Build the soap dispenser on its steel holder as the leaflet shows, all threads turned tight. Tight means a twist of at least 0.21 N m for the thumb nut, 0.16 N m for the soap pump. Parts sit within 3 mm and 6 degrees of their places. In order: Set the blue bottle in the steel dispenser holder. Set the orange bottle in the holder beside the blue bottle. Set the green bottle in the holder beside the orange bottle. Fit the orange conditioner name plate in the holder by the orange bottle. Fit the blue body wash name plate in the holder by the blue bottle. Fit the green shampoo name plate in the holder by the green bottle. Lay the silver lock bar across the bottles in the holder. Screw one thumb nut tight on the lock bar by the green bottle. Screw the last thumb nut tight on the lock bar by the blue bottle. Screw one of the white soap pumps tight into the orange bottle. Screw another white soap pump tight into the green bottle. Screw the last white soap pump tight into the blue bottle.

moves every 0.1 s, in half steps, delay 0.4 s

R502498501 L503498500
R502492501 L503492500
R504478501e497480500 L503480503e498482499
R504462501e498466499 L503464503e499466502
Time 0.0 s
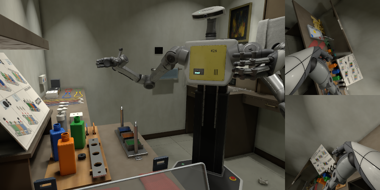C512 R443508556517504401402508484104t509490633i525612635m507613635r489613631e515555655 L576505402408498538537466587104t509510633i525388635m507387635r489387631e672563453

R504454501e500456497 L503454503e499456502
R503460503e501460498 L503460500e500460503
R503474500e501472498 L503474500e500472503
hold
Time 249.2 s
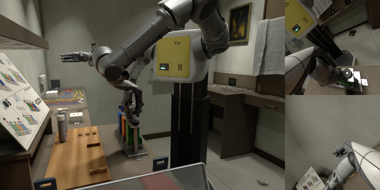C512 R388499553499504400400508501104t509490633i525612635m507613635r489613631e477546637 L489556421499600501429500430022t515469634i526431635m506430635r489453560e542461402

L503500503498606499500t500475491i499509497
L506500502497608500500t500475492
L506500502499608502500t500476492
L506500502500608500500t499476492e502454523
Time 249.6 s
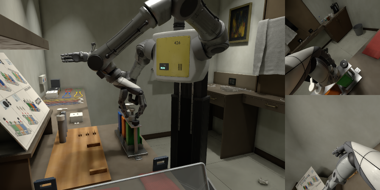C512 R388499553499504400400508501104t509490633i525612635m507613635r489613631e477546637 L489556421500600501400500499022t515469634i525431635m506431635r489453560e531457411

L506500502500608500500t499476492
L506500502500608500500t499476492m501510496
L506500502500584500500t499476492
L506500502500544500500t499477492
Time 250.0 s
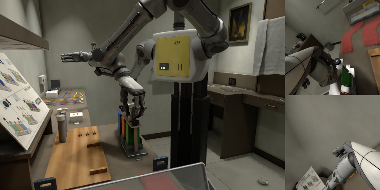C512 R388499553499504400400508501104t509490633i525612635m507613635r489613631e477546637 L489556421500600500434500575022t515469634i526432635m506431635r489453560e528446418

Lt499477492i498508497
Lt499477492m499509496
L506500502502500501500t499477492
L506500502502510501500t501465485i498514495m499515493
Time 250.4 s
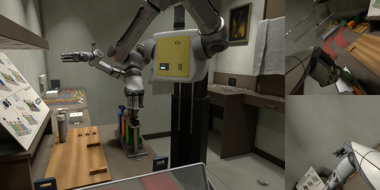C512 R389499553499504400400508501104t509490633i525612635m507613635r489613631e477546637 L489556421500600499485501599022t515469634i526431635m507431635r489453560e531440419

L506500502502530501500t502458481i498519494m499520491e509486502
L507498501502544501500t503457480i497520493
L507498501502550501500t502458479m500520490
L506500499502550501500t502460481i497519493m501519491
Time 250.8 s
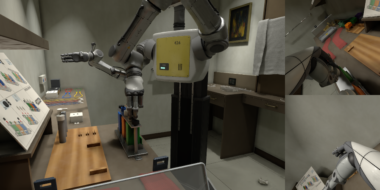C512 R388499553499504400400508501104t509490633i525612635m507613635r489613631e477546637 L489556422500600499489501599021t516468634i525431634m506430635r489453560e532440419

L504500501502550501500t501463484i498518494m501517493
L504500501502540501500t500466485i498516494m501515493
L504500501502522501500t499468487i498515495m500513494
Lt498471489i499514496m500512495
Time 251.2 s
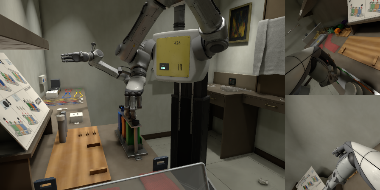C512 R388499553499504400400508501104t509490633i525612635m507613635r489613631e477546637 L489556422500600499518500598021t516468634i525430635m505431635r489453560e535437419

Lt498473490i499513496m500511496
Lt498474491m501510496
L503500503502512501500t497475491i498512496
L503500503502530501500t497475491e513492497
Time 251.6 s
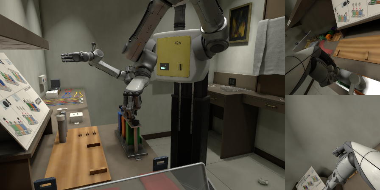C512 R389499553499504400400508501104t509490633i525612635m507613635r489613631e477546637 L489556421500600499539500592021t516468634i525430635m506432635r489453560e539435416

L503500503502546501500t497474491
L503500503503552500500t498472489i498514495m500511495
L502500504503552500500t498470488i498516495
L501500506502552501500t498470488m500510495
